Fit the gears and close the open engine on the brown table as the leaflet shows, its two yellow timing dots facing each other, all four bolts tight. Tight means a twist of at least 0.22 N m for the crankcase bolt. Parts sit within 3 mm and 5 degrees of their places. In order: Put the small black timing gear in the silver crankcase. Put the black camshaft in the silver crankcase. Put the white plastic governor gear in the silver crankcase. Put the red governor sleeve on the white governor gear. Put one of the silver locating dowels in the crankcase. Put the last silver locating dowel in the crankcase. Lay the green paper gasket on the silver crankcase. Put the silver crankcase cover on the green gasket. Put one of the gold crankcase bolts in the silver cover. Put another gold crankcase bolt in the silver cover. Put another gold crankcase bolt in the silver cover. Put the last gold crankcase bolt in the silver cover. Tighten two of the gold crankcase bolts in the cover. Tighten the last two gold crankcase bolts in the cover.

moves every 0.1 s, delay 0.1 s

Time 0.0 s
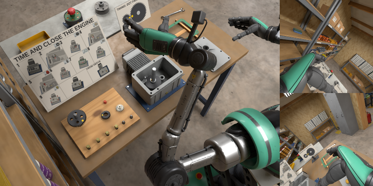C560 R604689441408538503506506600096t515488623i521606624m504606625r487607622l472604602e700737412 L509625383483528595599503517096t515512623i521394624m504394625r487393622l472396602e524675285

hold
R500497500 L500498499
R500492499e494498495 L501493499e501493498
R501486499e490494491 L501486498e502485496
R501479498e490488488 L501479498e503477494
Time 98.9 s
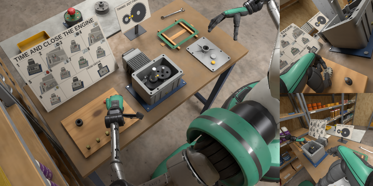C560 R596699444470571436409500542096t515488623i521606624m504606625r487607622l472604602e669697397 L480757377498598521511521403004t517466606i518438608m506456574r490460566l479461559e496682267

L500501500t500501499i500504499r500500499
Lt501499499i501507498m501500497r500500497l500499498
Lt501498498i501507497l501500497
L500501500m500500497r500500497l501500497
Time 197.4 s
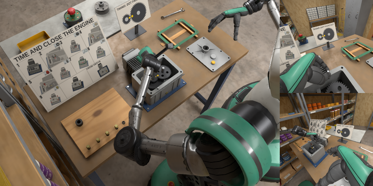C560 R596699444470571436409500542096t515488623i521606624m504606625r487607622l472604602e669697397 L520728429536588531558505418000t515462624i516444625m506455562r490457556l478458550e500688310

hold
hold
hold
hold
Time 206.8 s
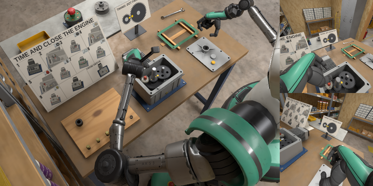C560 R582720465476593471420498560025t516516608i517569608m506543575r490540566l479539560e663697400 L508707406545585528550503413010t515471625i515436626m507457574r490460566l479461559e489677288

R480529528512510490500t500503499i500498499 L478494459500505497500
R480528528511510489500t500505499i501493497m500500498r500501498l500500498 L476494457501505496500
R480527527510509489500t500501500i500501500m500501500r500501500l500501500 L476494456501506496500
R481525526509508489500t501501499i500501500m500500501l500500501 L476494456500506496500
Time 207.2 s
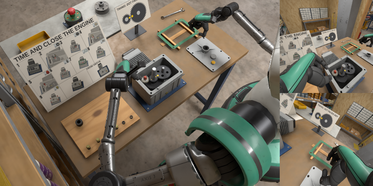C560 R574732477487598488428499569016t516523606i518564606m506543573r490540565l479539559e655698404 L499705389550583526544501410010t515471625i515436626m507457574r490460566l479461559e487667271

R482523525508507490500t501502500i499504501m500500501r500500501l500500501 L477493458500505496500
R486518519507506492500 L478494460500505496500
R491512513505504494500 L479495463500505497500
R496506507503503497500 L484496472500504497500
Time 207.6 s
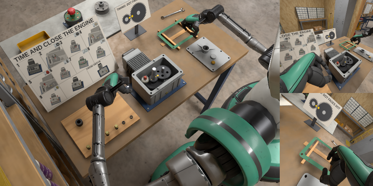C560 R568741486499600498434500575015t517526606i517568607m506544575r490540566l478539560e644698408 L491702372556580522537500407010t515471625i515436626m507457574r490460566l479461559e489656257

L490497483
L496498492
hold
hold
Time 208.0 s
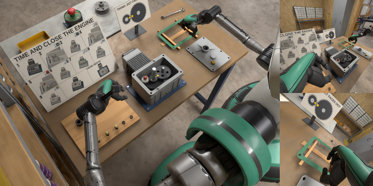C560 R567742487500600500436500577015t517526606i517568607m506544574r490540566l478539560e642697408 L488701365558579521535500406010t515471625i515436626m507457574r490460566l479461559e491650252

hold
R500504500
R501509500
R501516499
R501521499
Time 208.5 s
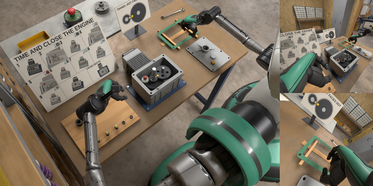C560 R567744487500600500436500577015t517526606i517568607m506544574r490540566l478539560e641698408 L488701365558579521535499406010t515471625i515436626m507457574r490460566l479461559e491650252

R501525499
R501524500
R501518500
R500512500
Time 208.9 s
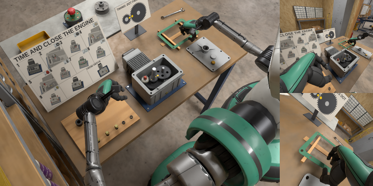C560 R568754487500600500436500577015t517526606i517568607m506544574r490540566l478539560e640699406 L488701365558579521535499406010t515471625i515436626m507457574r490460566l479461559e491650252

R500507500
R500504500
hold
hold
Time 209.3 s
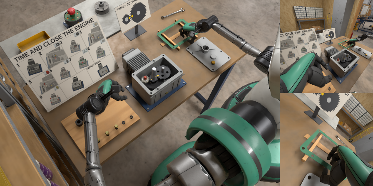C560 R568756487500600500436500577015t517526606i517568607m506544574r490540566l478539560e639699406 L488701365558579521535499406010t515471625i515436626m507457574r490460566l479461559e491650252

Rt500503500i500498500
Rt500505500i500495500
hold
Ri500495500
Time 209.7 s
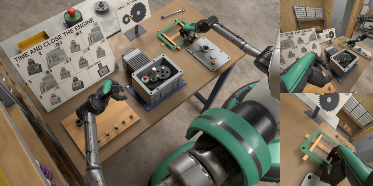C560 R568757487500600500436500577010t517529606i517565608m506543574r490540566l478539560e639699406 L488701365558579521535499406010t515471625i515436626m507457574r490460566l479461559e491650252

Ri500495500
Rt500501500i500495500
Rt500502500i500495500
Rt500503500i500495500
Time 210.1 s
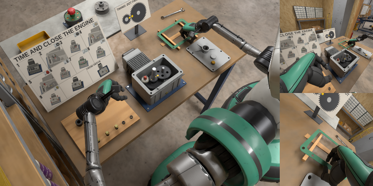C560 R568757487500600500436500577004t517532606i518559608m506543574r490540566l478539560e639699406 L488701365558579521535499406010t515471625i515436626m507457574r490460566l479461559e491650252

Rt500504500i500495500
Rt500504500i500500499
Rt500503500i500502500
Rt500503500i500502500
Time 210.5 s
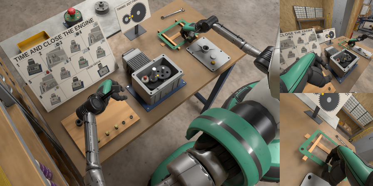C560 R568757487500600500436500577000t517536607i519557607m506543574r490540566l478539560e639699406 L488701365558579521535499406010t515471625i515436626m507457574r490460566l479461559e491650252

Rt500503500
Rt500504500
Rt500504500
Rt500504500
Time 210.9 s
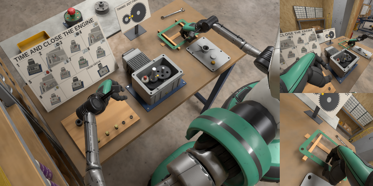C560 R568757487500600500436500577000t517540607i519557608m506543574r490540566l478539560e639699406 L488701365558579521535499406010t515471625i515436626m507457574r490460566l479461559e491650252

Rt500501499i500498499m500500499r500500499
Rt501502497i501495498m500500497r500500497l501500497
Rt501503497i501494498
Rm500500497r500500497
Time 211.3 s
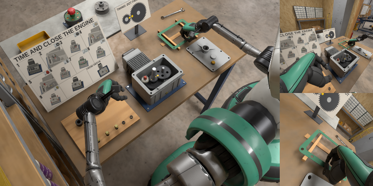C560 R568757487500600500436500577000t518542605i519555607m506544572r490540564l479539558e639699406 L488701365558579521535499406010t515471625i515436626m507457574r490460566l479461559e491650252

Rm500500497r500500497l501501497
Rt500504498i500496498m500500497r500500497
Rt500502499i500498499r500500499l500500499
Rt500495502i499505500m500500502r500500502l501500502
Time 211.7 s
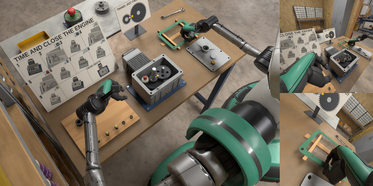C560 R568757487500600500436500577000t518542605i519554607m507544569r490540561l479540555e639699406 L488701365558579521535499406010t515471625i515436626m507457574r490460566l479461559e491650252

Rt500488501i499512501m500500505l501499503
Rt499486500i498514501m500500505r500500502l500499503
Rt500488500m500500502r500500502l500500502
Rm500500501r500500502l500500502
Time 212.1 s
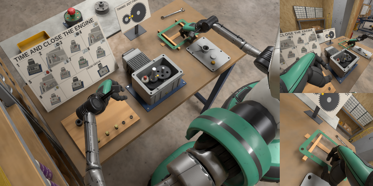C560 R568757487500600500436500577012t517528606i517568608m507543573r490540564l479539558e639699406 L488701365558579521535499406010t515471625i515436626m507457574r490460566l479461559e491650252

Rt500497501r500500502
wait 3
R500501500
hold
R500501499
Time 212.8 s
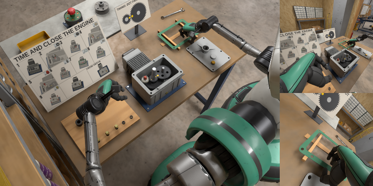C560 R568757487500600500436500577015t517526607i517569608m507543574r490540566l479539560e639699406 L488701365558579521535499406010t515471625i515436626m507457574r490460566l479461559e491650252

R500501499
Rt500505500i500495500
hold
Ri501495500
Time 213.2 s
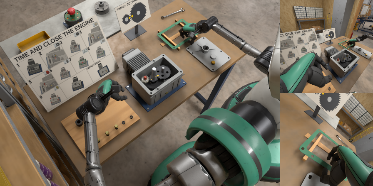C560 R568757487500600500436500577014t517527607i517568608m507543574r490540566l479539560e639699406 L488701365558579521535499406010t515471625i515436626m507457574r490460566l479461559e491650252

Ri501495500
Ri500495500
Rt500502500i500495500
Rt500503500i500495500
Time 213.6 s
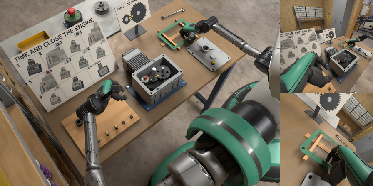C560 R568757487500600500436500577006t517531607i518561608m507543574r490540566l479539560e639699406 L488701365558579521535499406010t515471625i515436626m507457574r490460566l479461559e491650252

Rt501504500i501495500
Rt500500499i500498499
Rt501503497i501497497m500500499r500500498l500500499
Ri501497497m500500497r500500497l500500497
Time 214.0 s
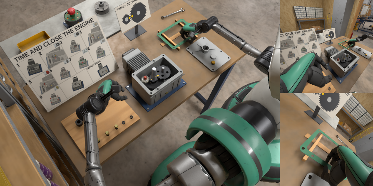C560 R568757487500600500436500577004t517532607i518558609m507543574r490540566l479539560e639699406 L488701365558579521535499406010t515471625i515436626m507457574r490460566l479461559e491650252

Rt501505498i501495498r500500497
Rt500503499m500500497r500500497l501500497
Rm500500497r500500497l501501498
hold
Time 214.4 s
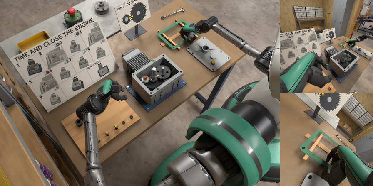C560 R568757487500600500436500577003t518533607i518558608m507544570r490540562l479539556e639699406 L488701365558579521535499406010t515471625i515436626m507457574r490460566l479461559e491650252

Rm500500497r500501498l500501499
R500500500
R500498500
R500495500
R501492500
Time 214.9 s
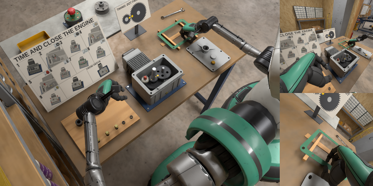C560 R568757487500600500436500577003t518533607i518558609m507544567r490541560l479540554e639699406 L488701365558579521535499406010t515471625i515436626m507457574r490460566l479461559e491650252

R501490500
R500488500
R500485501
R500483501
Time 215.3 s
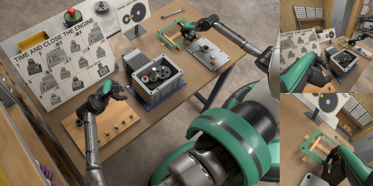C560 R568753487500600500436500577003t518533607i518558609m507544567r490541560l479540554e640699406 L488701365558579521535499406010t515471625i515436626m507457574r490460566l479461559e491650252

R500485500
R499490500
R500495500
hold
